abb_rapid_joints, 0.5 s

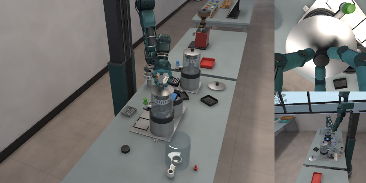R joints 53 20 121 -16 -103 -164, 297 -344 327, 0 0 -100, -20 98 0, 25, tips 0 -19 152, 19 11 152, -18 11 153. Torso joints 810. Base. Camera 632 -1422 1008, -35 77 -54, 92 38 -5
MoveAbsJ [53.5,19.9,121.2,-16.2,-103.2,-164.3], vmax, fine, tool0;
g_MoveTo 24.9;
Set_thumb [0.0,-19.0,152.3];
Set_index [19.2,11.1,152.4];
Set_middle [-18.3,10.5,152.6];
Set_torso [810.0];
Set_base [0.0,0.0,0.0];

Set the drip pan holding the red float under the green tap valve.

MoveAbsJ [53.5,24.0,123.6,-16.8,-109.3,-166.2], vmax, fine, tool0;
g_MoveTo 33.8;
Set_thumb [0.0,-24.9,152.3];
Set_index [22.0,12.5,152.3];
Set_middle [-21.7,12.5,152.6];
